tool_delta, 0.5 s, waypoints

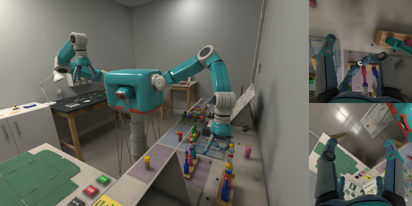R -405 98 857, 0 100 0, 85 0 -53, 126, tips 0 -73 123, 72 0 123, 0 72 123, -72 0 123. L 260 382 536, -2 100 -4, 37 -3 -93, 9, tips 0 11 111, 76 0 122, 0 -12 111, -80 0 120. Base. Camera 496, -1 29 96, 100 5 0

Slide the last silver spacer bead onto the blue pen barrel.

R500500500 L423483393497496510491t500497498i499500500m500505497r497500498 B500500500
